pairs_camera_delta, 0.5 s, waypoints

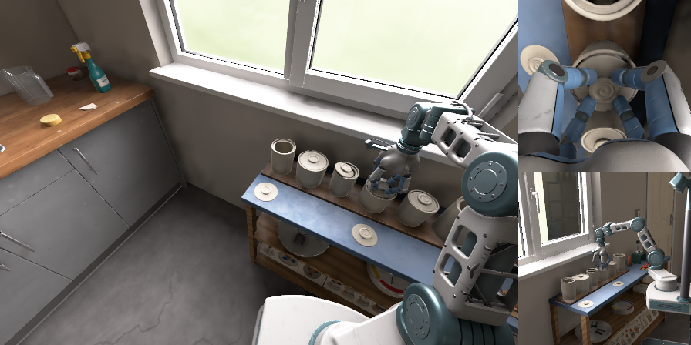R 425 38 721, 0 68 74, 96 -20 18, 36, tips 0 -26 157, 25 0 157, 0 28 157, -30 0 157. Base. Camera 1443, 0 -68 -74

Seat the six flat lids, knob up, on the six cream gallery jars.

position x=+2 y=+5 z=+6 rotation rx=+0.6 ry=+0.1 rz=-0.1 grip=-14 thumb thumb_x=+0 thumb_y=+9 thumb_z=-3 index index_x=-12 index_y=-2 index_z=-6 middle middle_x=+0 middle_y=-15 middle_z=-6 ring ring_x=+14 ring_y=-2 ring_z=-6 | base forward=+0 left=+0 turn_left=+0.0
